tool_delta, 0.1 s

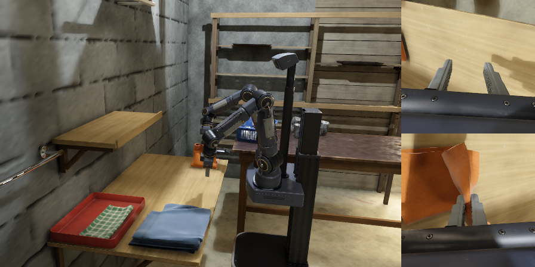R 47 634 1952, -6 90 -43, -12 -44 -89, 10. L 52 640 1553, -3 90 43, -13 42 -90, 50. Base. Camera 770, 1 27 96, 100 -2 0

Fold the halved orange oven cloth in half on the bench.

R499481496496500500495 L500500500 B500500500
